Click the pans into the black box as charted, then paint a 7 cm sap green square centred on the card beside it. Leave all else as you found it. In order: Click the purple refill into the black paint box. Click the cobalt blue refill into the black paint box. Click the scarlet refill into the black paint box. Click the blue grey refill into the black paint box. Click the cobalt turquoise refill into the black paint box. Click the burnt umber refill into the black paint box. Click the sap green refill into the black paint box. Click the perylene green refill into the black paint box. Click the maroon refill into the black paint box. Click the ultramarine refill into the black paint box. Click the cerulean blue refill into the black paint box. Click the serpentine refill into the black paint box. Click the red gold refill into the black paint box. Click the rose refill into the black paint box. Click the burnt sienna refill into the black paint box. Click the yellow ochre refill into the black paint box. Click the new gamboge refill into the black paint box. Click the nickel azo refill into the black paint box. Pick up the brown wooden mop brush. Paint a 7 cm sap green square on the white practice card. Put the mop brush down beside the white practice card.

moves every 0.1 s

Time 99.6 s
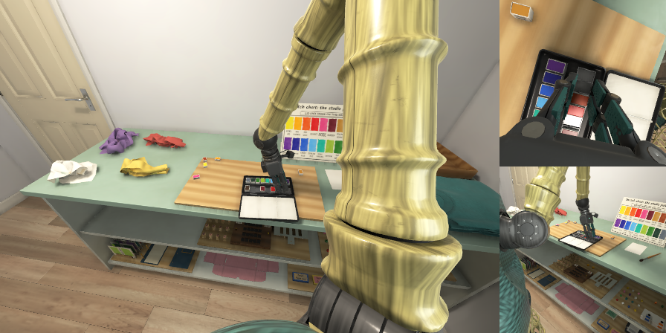C536 R535631395534594499495500400029e545473342 E460536

R500511500
R500509499
hold
hold
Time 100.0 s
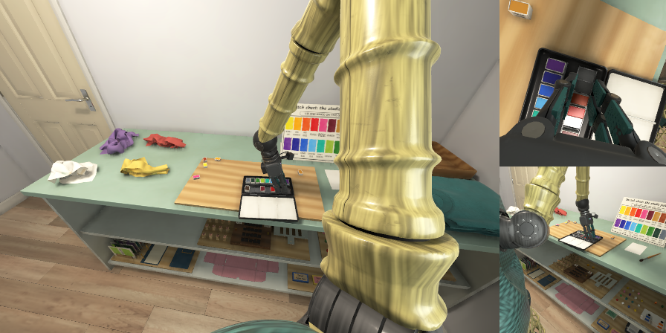C536 R535632395534594499495501400029e544473343 E460536

R500505500
R500502500499500499510
R500501500499500499509
hold
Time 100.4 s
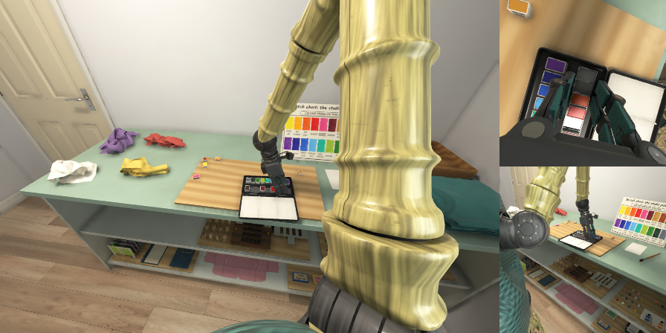C536 R535632395534594498495500400038e544473342 E460536

hold
R500497499
R500489499
R498481499500501500500
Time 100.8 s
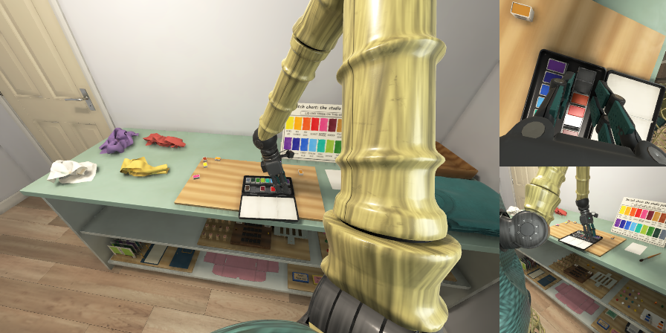C536 R535629394535594498495500400038e545472341 E460536

R490483501500504500500e507495493
R479490504500507500503e497501501
R464496509500513500500
R451497511500518500505
